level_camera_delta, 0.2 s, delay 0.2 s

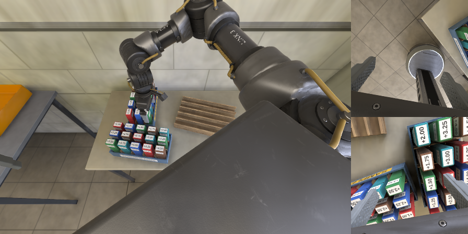R -126 535 382, 0 100 0, -14 0 -99, 110. L -488 382 56, 0 100 0, 82 0 57, 110. Base. Head -35 57. Camera 1620, 0 84 54, 100 0 0

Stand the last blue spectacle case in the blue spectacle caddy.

R503500502500500500500 L499500500 B500500500
